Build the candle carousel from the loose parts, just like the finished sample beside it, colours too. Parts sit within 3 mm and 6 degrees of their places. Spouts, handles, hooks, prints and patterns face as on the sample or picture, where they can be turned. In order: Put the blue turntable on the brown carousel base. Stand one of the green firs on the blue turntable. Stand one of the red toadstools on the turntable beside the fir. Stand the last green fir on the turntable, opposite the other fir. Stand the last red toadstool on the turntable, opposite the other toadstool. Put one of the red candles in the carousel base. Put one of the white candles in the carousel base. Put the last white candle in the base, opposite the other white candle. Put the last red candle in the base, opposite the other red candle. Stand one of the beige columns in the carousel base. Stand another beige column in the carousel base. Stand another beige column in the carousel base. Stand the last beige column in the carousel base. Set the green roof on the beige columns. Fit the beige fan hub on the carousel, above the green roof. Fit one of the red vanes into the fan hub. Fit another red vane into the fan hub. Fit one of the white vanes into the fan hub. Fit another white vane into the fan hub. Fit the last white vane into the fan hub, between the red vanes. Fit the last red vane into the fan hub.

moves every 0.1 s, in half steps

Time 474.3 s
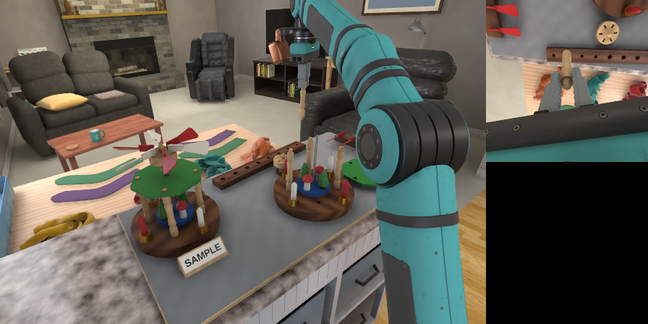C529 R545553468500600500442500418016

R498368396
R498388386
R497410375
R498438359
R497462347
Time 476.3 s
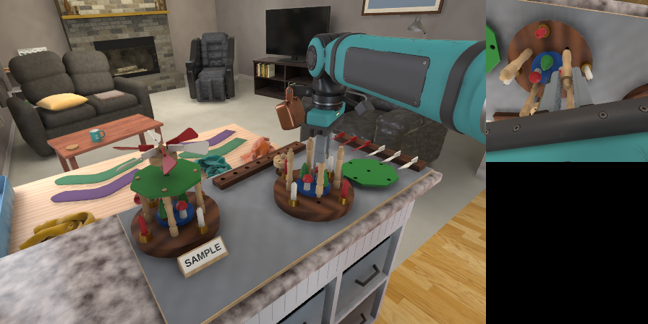C529 R544581395500600500442500418016

hold
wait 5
R500498497
R502504499
R502508499
R502510499
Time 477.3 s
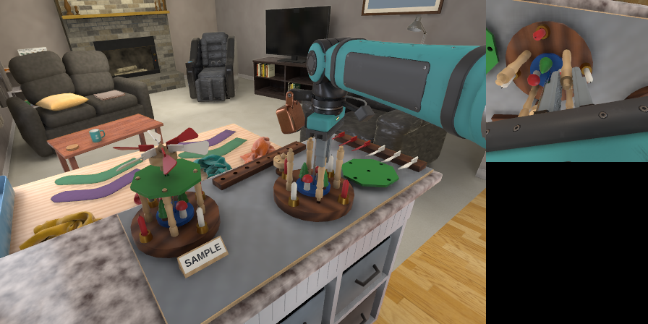C529 R544583394500600500442500418016

R500512497
R500512497
R500512497
R500512497
R500512497
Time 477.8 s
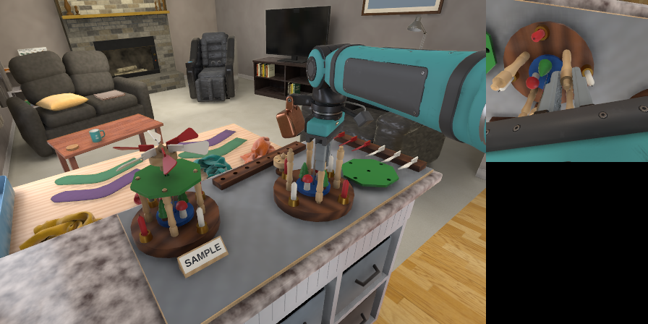C529 R544586394500600500442500418016

R500512497
R500508497
hold
hold
hold
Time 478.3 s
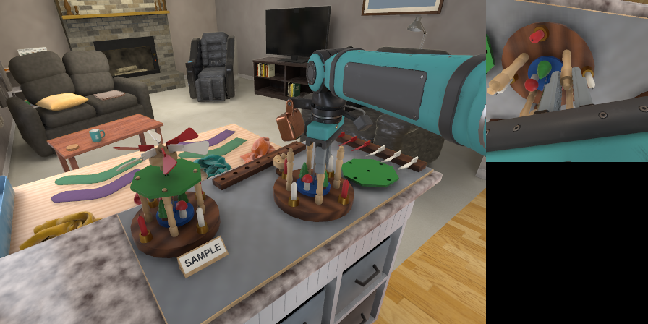C529 R544588394500600500442500418016

R499500498500500500512
hold
hold
hold
hold
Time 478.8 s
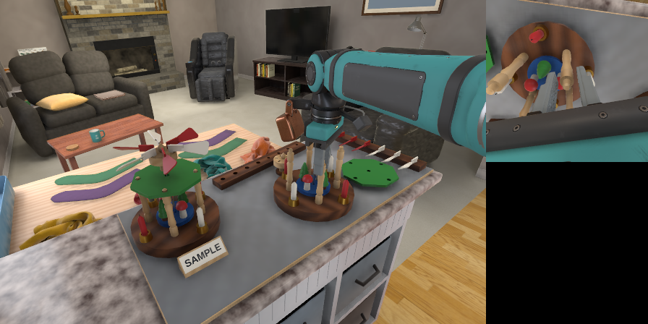C529 R544588394500600500442500418028

hold
R500496497
R500484497
R500466497
R500444497
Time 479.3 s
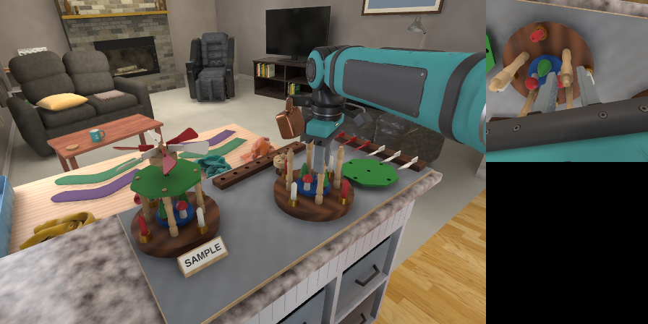C529 R544586394500600500442500418028

R503430498497504502504
R519440499488524511500
R536456502480544520503
R550472503473562528500
R554476504471568533505
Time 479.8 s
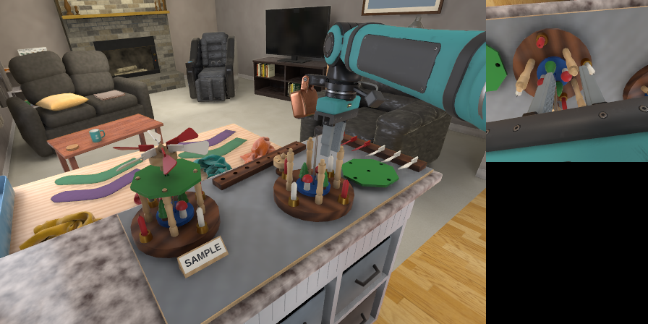C529 R548576395491599492429488431035

R555478506472572540500
R555478508475574541506
R555480511479574544500
R554480514485574544508
R554482516491572546500
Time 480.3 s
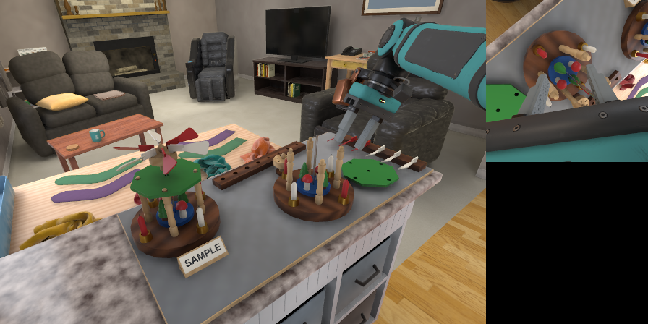C529 R559573397458590489413456477054

R554484516497570545509
R554488519501570545500
R555494519503570544506
R559504524510572546500
R562514526514572545504
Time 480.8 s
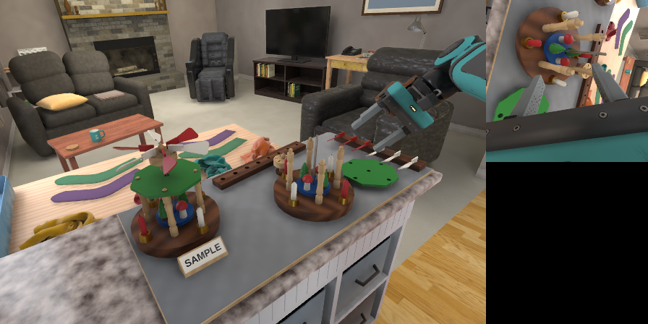C529 R571572402431570520433428520074

R564528526519572543500
R566542526523572541500
R569560525527572538500
R570572524530572536500
R572582524532574531500
